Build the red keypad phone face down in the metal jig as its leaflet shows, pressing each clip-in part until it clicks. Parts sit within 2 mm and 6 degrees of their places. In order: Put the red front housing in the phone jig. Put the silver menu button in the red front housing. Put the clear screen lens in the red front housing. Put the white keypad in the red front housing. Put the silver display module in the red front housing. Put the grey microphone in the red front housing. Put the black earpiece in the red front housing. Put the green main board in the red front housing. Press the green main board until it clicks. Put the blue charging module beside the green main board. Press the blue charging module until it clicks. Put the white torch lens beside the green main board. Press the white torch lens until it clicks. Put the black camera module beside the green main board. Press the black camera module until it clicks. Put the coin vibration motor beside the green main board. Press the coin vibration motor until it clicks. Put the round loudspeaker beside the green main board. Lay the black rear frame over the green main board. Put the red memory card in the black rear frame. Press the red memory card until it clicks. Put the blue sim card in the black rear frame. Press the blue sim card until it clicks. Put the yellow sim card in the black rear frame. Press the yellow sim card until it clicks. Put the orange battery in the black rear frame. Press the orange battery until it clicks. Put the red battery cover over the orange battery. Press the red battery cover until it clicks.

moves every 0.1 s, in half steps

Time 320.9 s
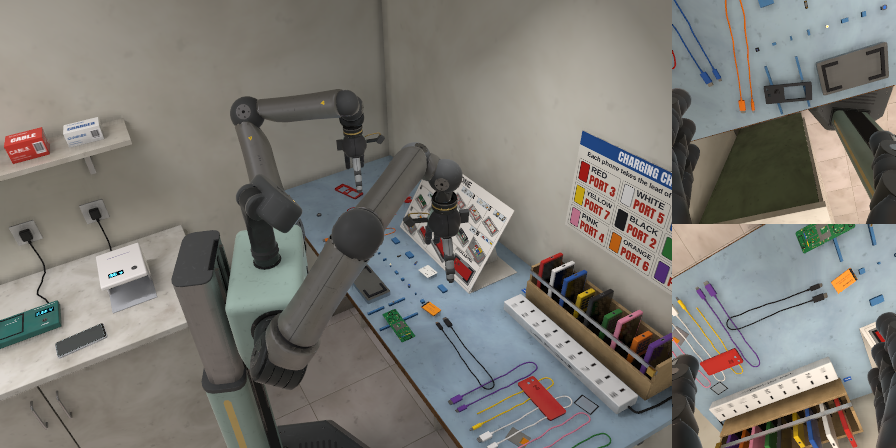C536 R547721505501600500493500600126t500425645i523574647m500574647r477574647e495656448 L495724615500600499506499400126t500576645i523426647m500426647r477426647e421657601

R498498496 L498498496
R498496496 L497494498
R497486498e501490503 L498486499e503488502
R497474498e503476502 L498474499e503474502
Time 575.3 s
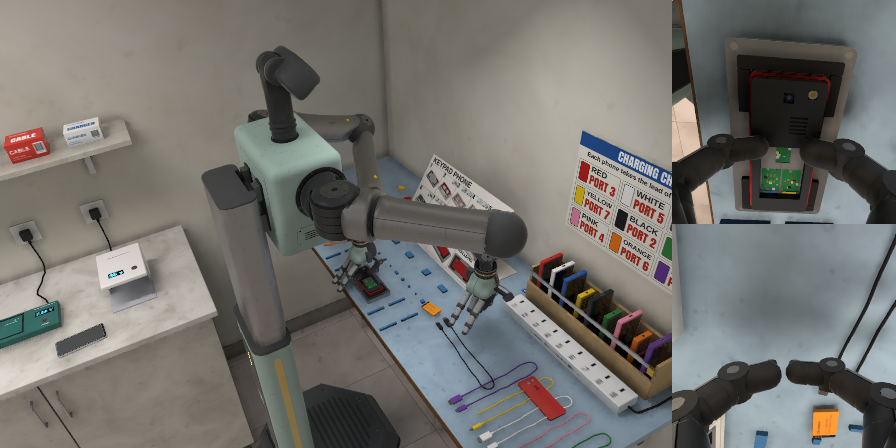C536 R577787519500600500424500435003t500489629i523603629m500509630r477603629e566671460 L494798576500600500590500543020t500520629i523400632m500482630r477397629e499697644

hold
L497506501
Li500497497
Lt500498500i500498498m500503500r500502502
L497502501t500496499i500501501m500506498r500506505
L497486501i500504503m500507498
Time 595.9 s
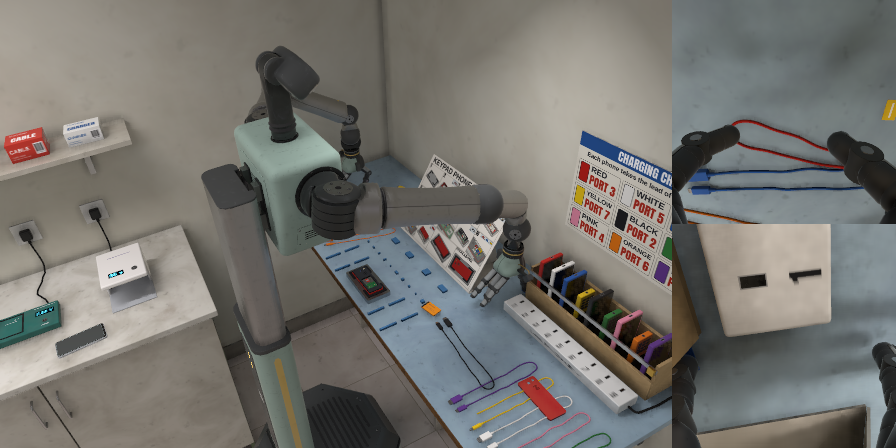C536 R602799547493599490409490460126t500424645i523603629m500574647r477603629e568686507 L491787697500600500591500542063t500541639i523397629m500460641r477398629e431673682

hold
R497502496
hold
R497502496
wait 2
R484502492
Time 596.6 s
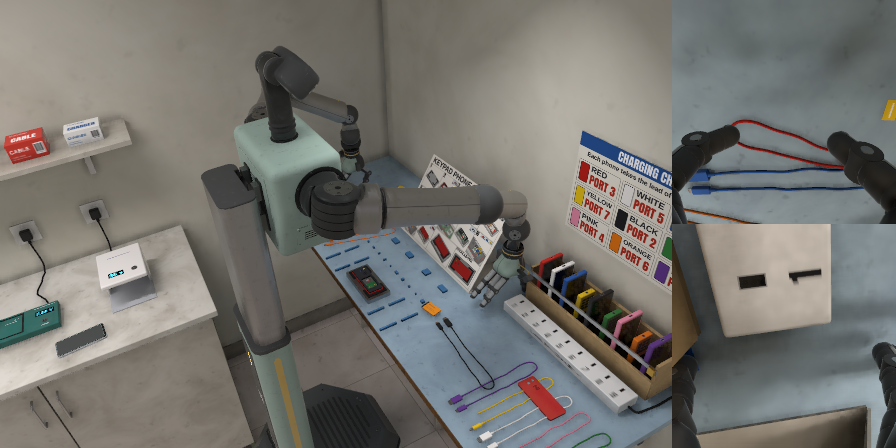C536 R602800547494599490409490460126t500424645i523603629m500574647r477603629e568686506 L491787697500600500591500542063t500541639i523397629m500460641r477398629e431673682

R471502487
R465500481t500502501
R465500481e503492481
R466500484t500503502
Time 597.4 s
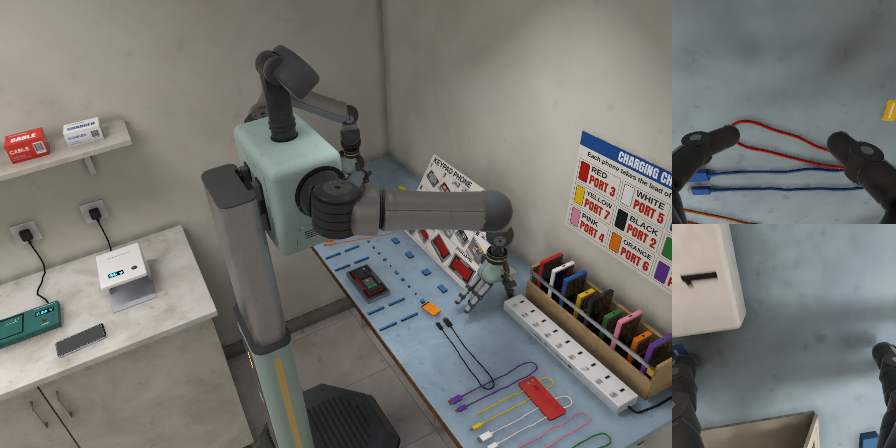C536 R589800542494599490409490460126t500423645i523603629m500574647r477603629e570683495 L491787697500600500591500542063t500541639i523397629m500460641r477398629e431673682

R492500494
hold
Rt500503501
hold
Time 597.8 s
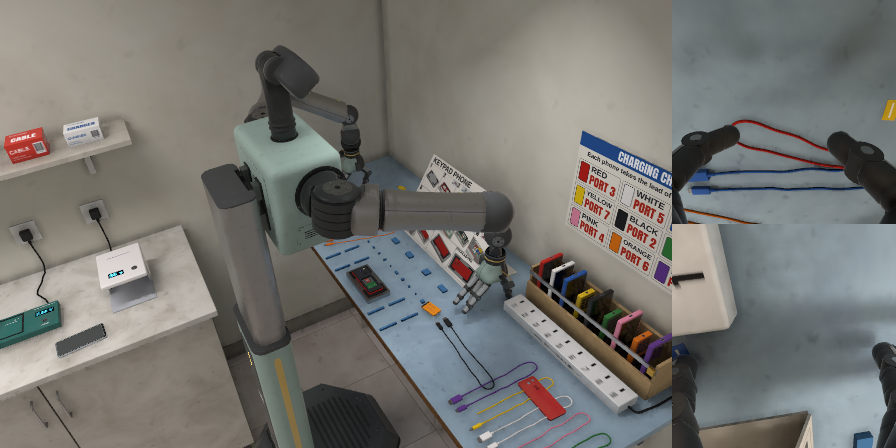C536 R588800542494599490409490460126t500424645i523603629m500574647r477603629e570683494 L491787697500600500591500542063t500541639i523397629m500460641r477398629e431673682

hold
R481502490
R464502483
R455502478
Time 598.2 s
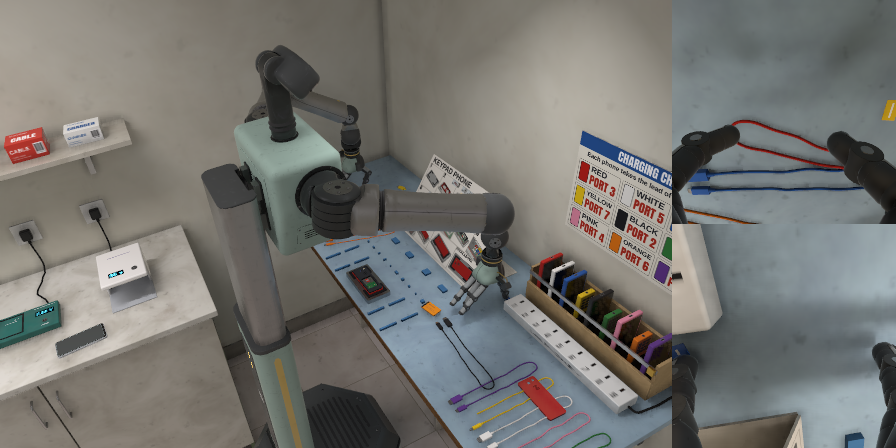C536 R585800541494599490409490460126t500424645i523603629m500574647r477603629e570683492 L491787697500600500591500542063t500541639i523397629m500460641r477398629e431673682

R454500475
R453500477
R453500477
R455500478
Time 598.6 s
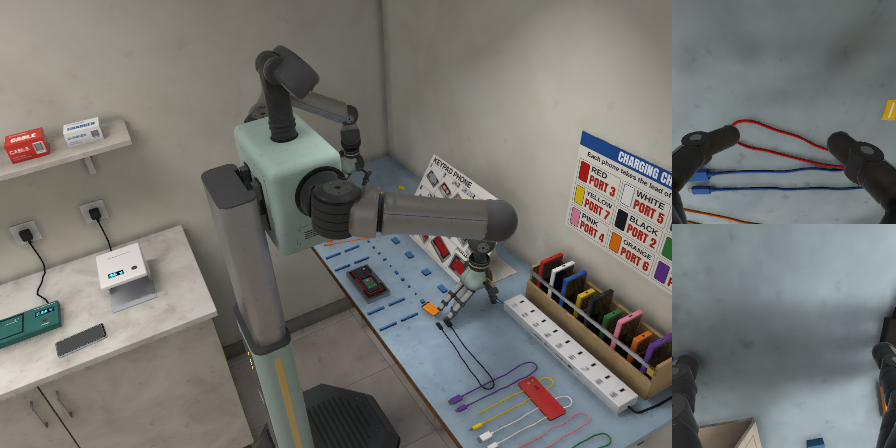C536 R575800536494599490409490460126t500425645i523603629m500574647r477603629e570683485 L491787697500600500591500542063t500541639i523397629m500460641r477398629e431673682

R455500478
R452500479e499498488
R452502479
R457500479
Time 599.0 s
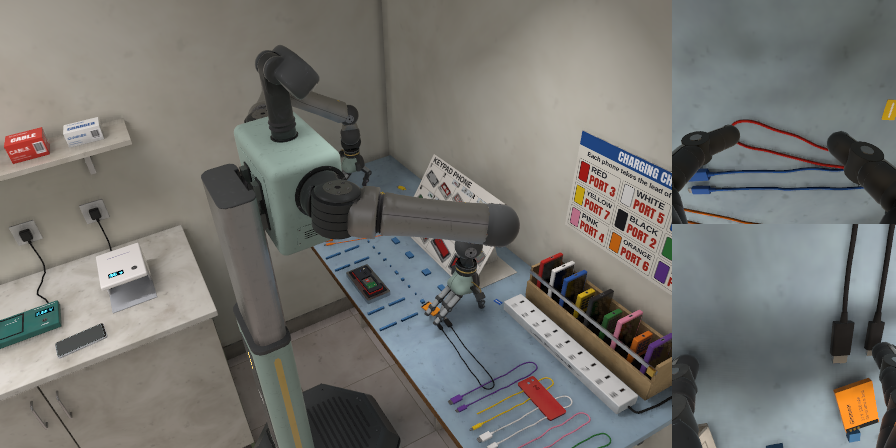C536 R566800533494599490409490460126t500425645i523603629m500574647r477603629e570683481 L491787697500600500591500542063t500541639i523397629m500460641r477398629e431672682

R459500480
R474500486
Rt500501500
hold
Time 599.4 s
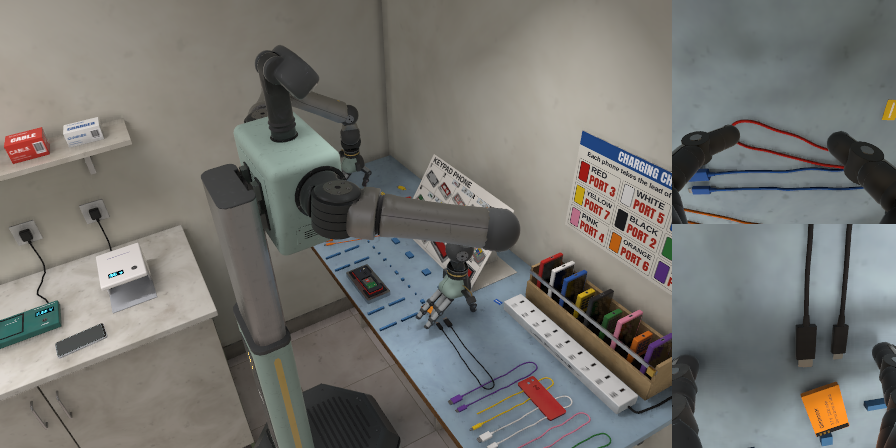C536 R559800530493599490409490460126t500425645i523603629m500574647r477603629e569683478 L491787697500600500591500542063t500541639i523397629m500460641r477398629e431673682

hold
R504488500
R512476504
R520470509t500500501
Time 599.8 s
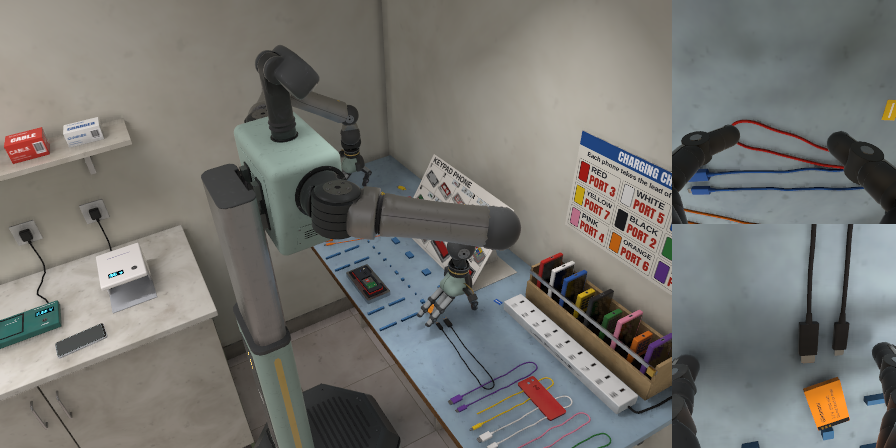C536 R560798530493599490409490460126t500425645i523603629m500574647r477603629e570682478 L491787697500600500591500542063t500541639i523397629m500460641r477398629e431673682

R526472511t500499500
R519482508
hold
hold
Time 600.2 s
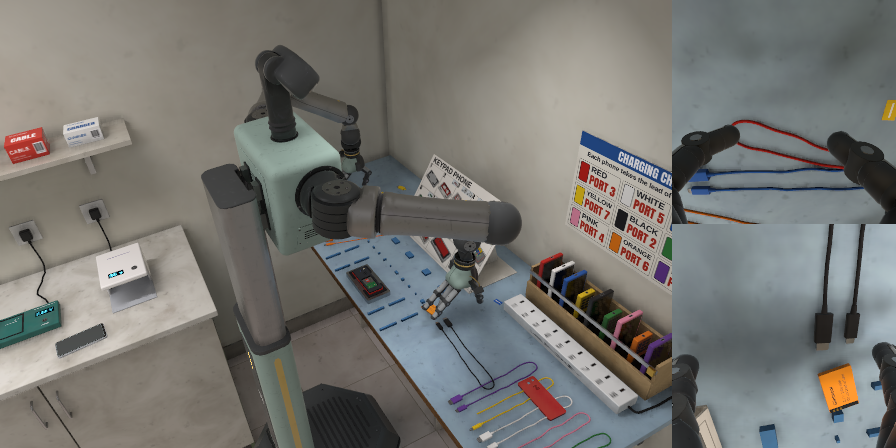C536 R564794532493599490409489460126t500425645i523603629m500574647r477603629e570679479 L491787697500600500591500542063t500541639i523397629m500460641r477398629e431673682

hold
R520500504502494496500t500503500m500496500
R546500516505490496500t500507500m500493500
R572504527507486495500t500510500m500490500
